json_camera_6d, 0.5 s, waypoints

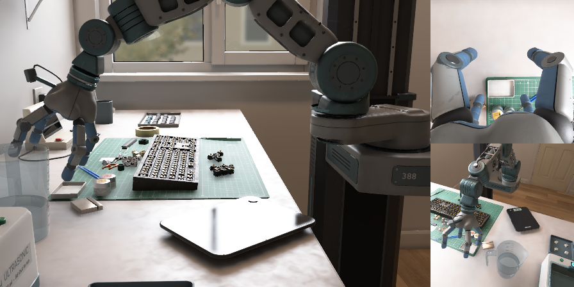R -339 22 949, -44 88 19, 62 14 77, 135, tips 0 -77 157, 77 0 158, 0 77 158, -77 0 158. Camera 312, 0 -98 -22
{"arm": {"position": [-0.339, 0.022, 0.949], "rotation": [-0.650, -0.460, 0.605, 0.620, 0.141, 0.772], "gripper": 0.135, "thumb": [0.000, -0.077, 0.157], "index": [0.077, 0.000, 0.158], "middle": [0.000, 0.077, 0.158], "ring": [-0.077, 0.000, 0.158]}}

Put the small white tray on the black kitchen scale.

{"arm": {"position": [-0.347, 0.053, 0.951], "rotation": [-0.659, -0.454, 0.599, 0.607, 0.149, 0.781], "gripper": 0.134, "thumb": [0.000, -0.077, 0.157], "index": [0.076, 0.000, 0.158], "middle": [0.000, 0.076, 0.158], "ring": [-0.076, 0.000, 0.158]}}
